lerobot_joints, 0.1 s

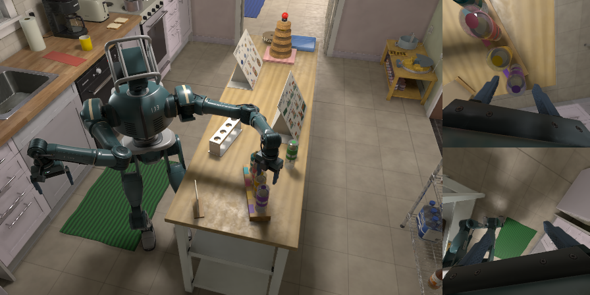R joints 85 -24 63 115 83 114 78, 350 -395 253, 0 -1 -100, 16 -99 1, 110. L joints 88 60 -70 68 -98 106 -49, 514 472 224, 1 -1 -100, 83 56 0, 70. Torso joints 374. Base. Camera 1414 14 1297, -71 20 -67, 27 96 0
{"right_j1.pos": 85.3, "right_j2.pos": -23.6, "right_j3.pos": 62.6, "right_j4.pos": 115.5, "right_j5.pos": 82.8, "right_j6.pos": 114.3, "right_j7.pos": 78.1, "right_grip.pos": 100, "left_j1.pos": 87.8, "left_j2.pos": 59.7, "left_j3.pos": -69.6, "left_j4.pos": 67.6, "left_j5.pos": -97.9, "left_j6.pos": 106.1, "left_j7.pos": -49.0, "left_grip.pos": 64, "t1.pos": 373.6, "forward.pos": 0.0, "left.pos": 0.0, "turn_left.pos": 0.0}

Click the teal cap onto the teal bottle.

{"right_j1.pos": 85.3, "right_j2.pos": -23.6, "right_j3.pos": 62.7, "right_j4.pos": 115.5, "right_j5.pos": 82.8, "right_j6.pos": 114.3, "right_j7.pos": 78.1, "right_grip.pos": 100, "left_j1.pos": 86.9, "left_j2.pos": 67.7, "left_j3.pos": -68.0, "left_j4.pos": 72.5, "left_j5.pos": -96.2, "left_j6.pos": 106.4, "left_j7.pos": -43.9, "left_grip.pos": 64, "t1.pos": 373.5, "forward.pos": 0.0, "left.pos": 0.0, "turn_left.pos": 0.0}
